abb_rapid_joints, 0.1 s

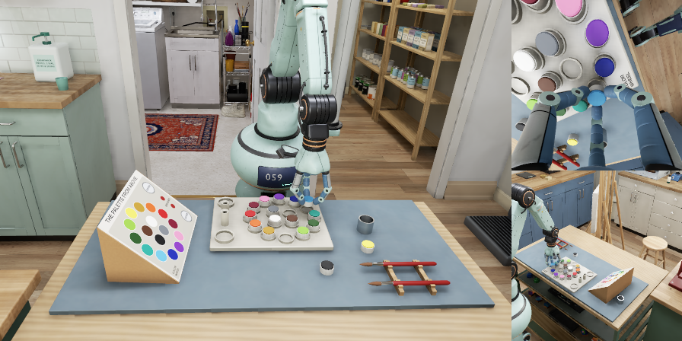R joints -7 17 128 -2 27 -111, 358 43 69, 1 0 -100, -49 87 0, 26, tips 0 -21 146, 18 10 146, -18 11 146. Torso joints 285. Base. Camera 1213 -171 591, -89 7 -45, 6 100 3
MoveAbsJ [-6.6,16.7,128.3,-1.9,27.4,-111.1], vmax, fine, tool0;
g_MoveTo 25.7;
Set_thumb [0.0,-20.8,146.3];
Set_index [18.5,10.2,146.2];
Set_middle [-17.8,10.6,146.4];
Set_torso [285.4];
Set_base [0.0,0.0,0.0];

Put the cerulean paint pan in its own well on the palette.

MoveAbsJ [-6.6,17.1,128.3,-2.0,27.1,-111.0], vmax, fine, tool0;
g_MoveTo 10.3;
Set_thumb [0.0,-12.6,143.2];
Set_index [8.2,5.1,140.9];
Set_middle [-6.0,4.2,141.2];
Set_base [-0.1,-0.2,0.0];
